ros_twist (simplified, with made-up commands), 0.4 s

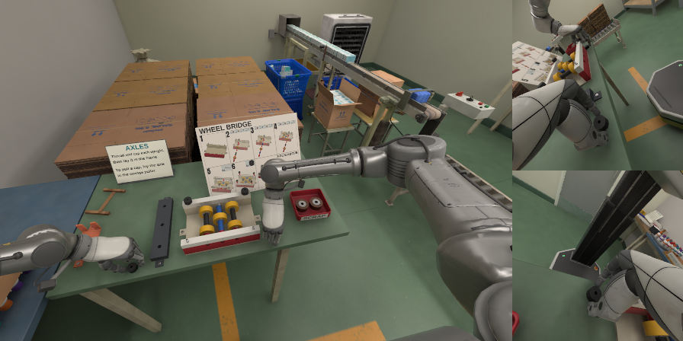R 474 -142 19, 0 0 -100, -95 31 0, 20, tips 14 25 134, 16 76 136, 7 47 80, -11 43 71. L 452 318 19, 0 0 -100, -21 98 0, 20, tips 14 -25 134, 16 -76 135, 7 -47 79, -11 -44 71. Base. Camera 137 -13 665, 71 -13 -69, -18 -98 0

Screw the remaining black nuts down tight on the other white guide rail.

right_twist: {linear: {x: 0.000, y: 0.000, z: 0.000}, angular: {x: 0.00, y: 0.00, z: 0.00}}
right_gripper: {position: 0.013}
right_thumb: {thumb_x: 0.002, thumb_y: 0.011, thumb_z: -0.001}
right_index: {index_x: 0.000, index_y: -0.018, index_z: 0.000}
right_middle: {middle_x: 0.000, middle_y: 0.000, middle_z: 0.000}
right_ring: {ring_x: 0.000, ring_y: 0.000, ring_z: 0.000}
left_twist: {linear: {x: 0.000, y: 0.000, z: 0.000}, angular: {x: 0.00, y: 0.00, z: 0.00}}
left_gripper: {position: 0.012}
left_thumb: {thumb_x: 0.003, thumb_y: -0.014, thumb_z: 0.002}
left_index: {index_x: 0.001, index_y: 0.018, index_z: 0.000}
left_middle: {middle_x: 0.000, middle_y: 0.000, middle_z: 0.000}
left_ring: {ring_x: 0.000, ring_y: 0.000, ring_z: 0.000}
cmd_vel: {linear: {x: 0.000, y: 0.000}, angular: {z: 0.000}}
